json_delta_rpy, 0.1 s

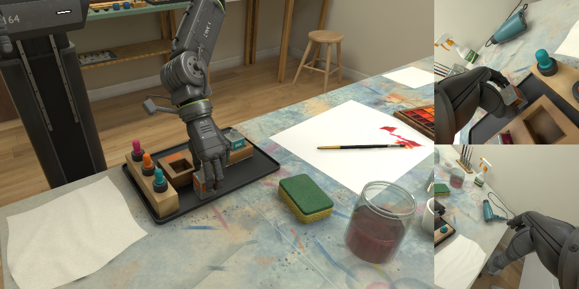R 570 -141 347, 0 0 -100, 100 0 0, 81, tips 13 -10 103, 18 89 104, 3 90 105, -11 90 102, -24 88 86. L 632 100 44, 1 0 -100, -98 18 0, 45, tips 13 -10 104, 20 -68 105, 6 -68 105, -9 -33 56, -18 -32 50. Base. Camera 1001 -169 442, -64 52 -57, 63 77 -1

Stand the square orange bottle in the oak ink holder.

{"left": {"position": {"x": -0.5, "y": -0.3, "z": -0.3}, "grip": 0.51, "thumb": {"thumb_x": -0.1, "thumb_y": -3.2, "thumb_z": 0.0}, "index": {"index_x": 0.0, "index_y": 3.2, "index_z": 0.0}, "middle": {"middle_x": 0.0, "middle_y": 2.8, "middle_z": 0.0}}}
